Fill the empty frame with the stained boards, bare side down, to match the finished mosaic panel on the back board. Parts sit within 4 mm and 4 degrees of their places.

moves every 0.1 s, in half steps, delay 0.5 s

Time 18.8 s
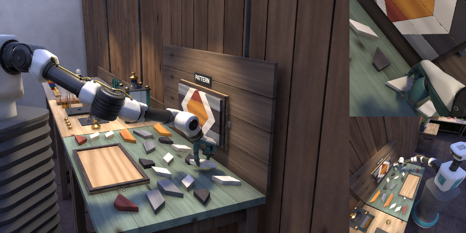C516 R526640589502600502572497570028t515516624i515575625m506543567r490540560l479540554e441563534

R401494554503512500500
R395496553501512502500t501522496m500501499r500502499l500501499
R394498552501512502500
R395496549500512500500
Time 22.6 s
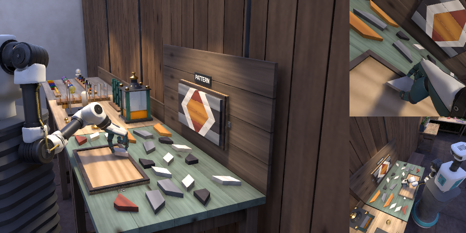C516 R434643625503600501591497541029t515516624i515575625m506545562r490543556l478542550e372613546

hold
Rt500512498i501489498
Rt501500500i500499500
Rt500498500i500502500
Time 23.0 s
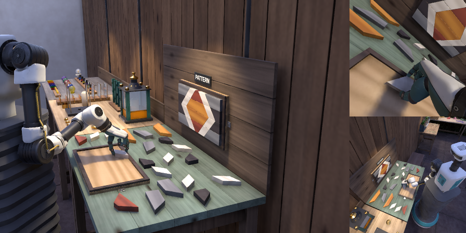C516 R435646625503600501591497541029t515516624i515574625m506545562r490543556l478542550e372613546

R500494503t500496500i500504500
R501482502t500493500i500509500m500499503r500499502l500499501
R507470500500504500500t500494500m500499506r500500504l501497503
R523468498500510500500t500498500i500504500r500499504l500498504
R541476495500516500500m500500506r500498506l501498504
R563486492500526500500m500500506r500498505l501500505
R581494489498534501500r500500503l501500504
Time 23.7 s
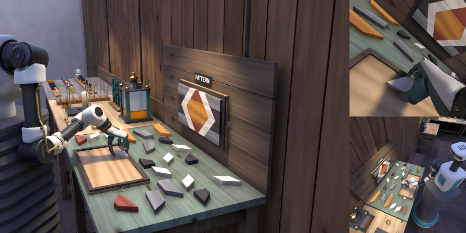C516 R435645625503600501591497541036t515511624i515580625m506545563r490543556l478542551e373613546

R593498485498538501500r500500502
R598496486500540500500m500500501r500500502l500500502
R598496486500540500500
R598496486500540500500
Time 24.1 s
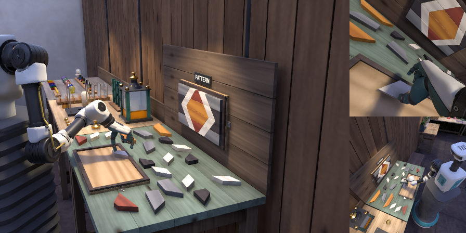C516 R442640624503600501595497531040t515509624i515584625m506544571r490541563l479539556e382612546

R597498484500540500500
R596498485499540498500
R588502486499538498500
R578508488499532498500
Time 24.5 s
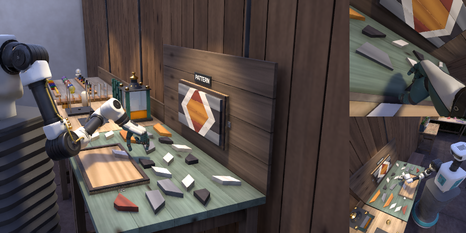C516 R462640621502600500600498504040t515509624i515584625m506544574r490541566l479539559e400608549

R559514490500524500500
R540518494502516499500
R519512496
R504502499499504498500
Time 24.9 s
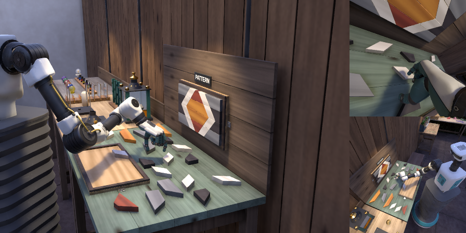C516 R481641618502600500597498477040t515509624i515584625m506544574r490541566l479539560e412603555

hold
hold
R497498500
R499508498t500505500i500495500
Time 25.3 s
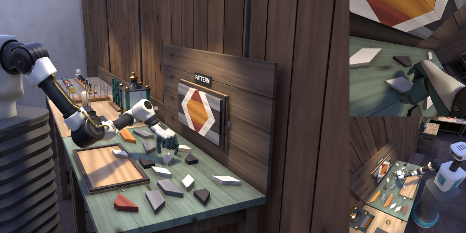C516 R490644617502600500594498465040t515509624i515584625m506544574r490541566l479539560e416601561

R499524498502498499500
R499528498i500495500
R499520498t500504500i500495500
Ri500495500
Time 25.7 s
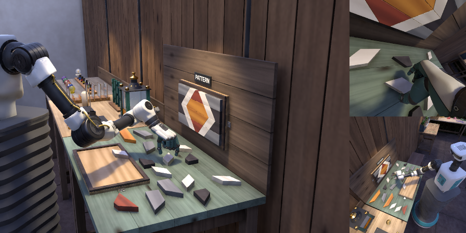C516 R490644617502600499593498464040t515509624i515584625m506544574r490541566l479539560e416601561

Rt500504500i500494500
Rt500504500i500494500
Rt500504500i500494500
R497498500t500501500i500497500
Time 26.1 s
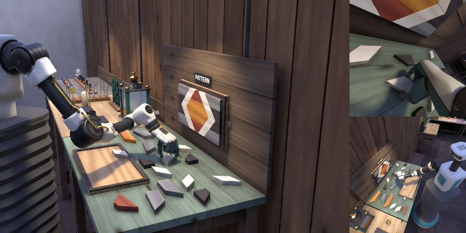C516 R491649616502600500594498465032t515514624i515578626m506544574r490541566l479539560e414602561

Rt501507499i501492498r500500499l500500499
Rt501516497i502484496m500500497r500500497l500500497
Rt502522495i503479494l501500497
R497492500m500500497r500500497
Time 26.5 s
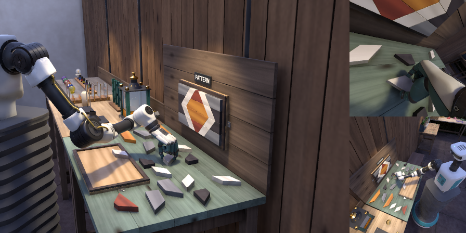C516 R491649616503600500594498465026t515518625i515572626m506544574r490541566l479539560e414602562

R497484500t502522495i503478494m500500497r500500497l501501498
R498472501m500500497l501500498
R498460501m500500497r500500497l500500498
R494452499m500500497l500500498
R489452495m500500497r500501497l500500498
R479464488
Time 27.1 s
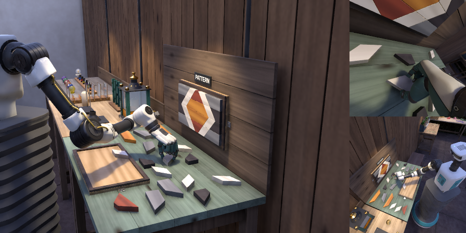C516 R490648616502600500594498465023t515519624i515570625m506544570r490541562l479539556e415602561

R464480481m500500497r500501498l500501498
R446492470
R428496461500502500500t501522495m500501498r499501498
R416498455
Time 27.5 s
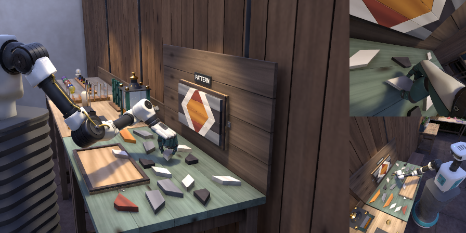C516 R490641616503600500594498465023t515519624i515570625m506544566r490541559l479540553e417600559

R412498453r499501499l500501499
R411498451
R411498451
R416500455
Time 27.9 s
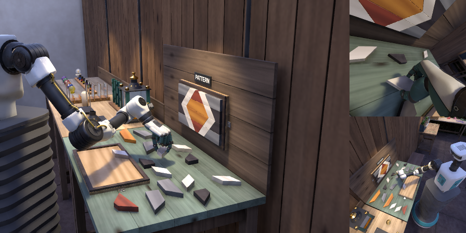C516 R480638610503600500594497465023t515519624i515570625m506544563r490542557l479541551e415600549

R422500460
R438502468498502501500
R454504477
R472502488
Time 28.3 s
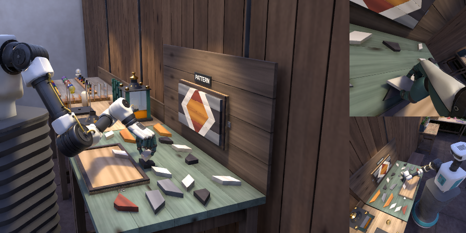C516 R463638601503600500593497464023t515519624i515570625m506545562r489543556l478542551e408600535

hold
R497498502
hold
hold
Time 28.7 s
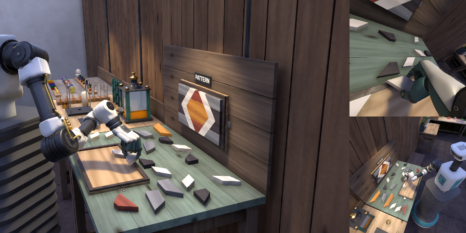C516 R450639593503600500593497464023t515519624i515570625m506545562r489543556l478542551e398602527

hold
hold
hold
R498498504
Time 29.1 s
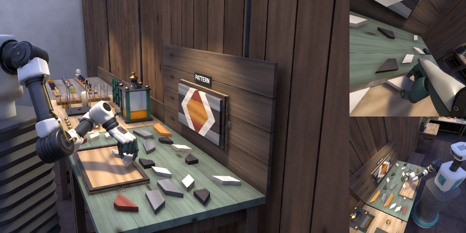C516 R449639593503600500593497464023t515519624i515570625m506545562r489543556l478542551e397602527

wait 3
R498498504
R496500505
R496504505500498500500
R497508502
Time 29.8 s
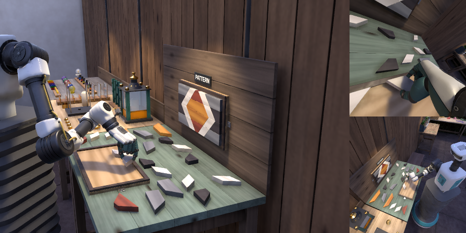C516 R449639593503600500593497464023t515519624i515570625m506545562r489543556l478542551e397602527

R498510501
R498512501
R497512502
R497510502
R497510502
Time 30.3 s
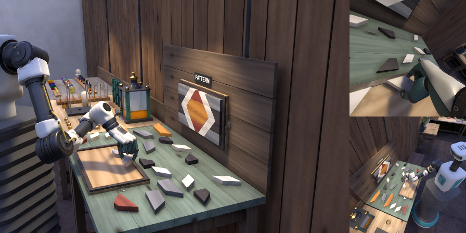C516 R449640593503600500593498464023t515519624i515570625m506545562r489543556l478542551e396603527

R497510502
R500510503
R501506504
hold
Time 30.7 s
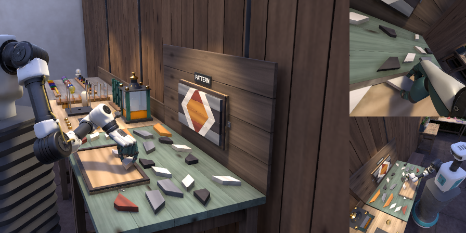C516 R448643593502600500593498464023t515519624i515570625m506545562r489543556l478542551e394603527

R500498503
hold
hold
Rt501512498i501489498
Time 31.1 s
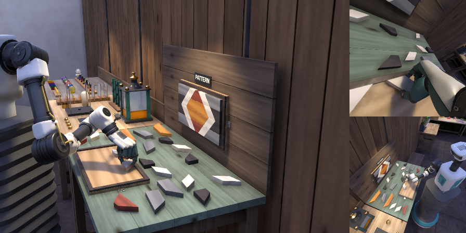C516 R448645593503600500593498464023t515519624i515570625m506545562r489543556l478542551e393604528

R498498501500500497500t501500500i500500501
Rt500498500i500502500
R500494503500500500500t500496500i500504500
R501482504t500490500i500511499m500499503r500499502l500499501
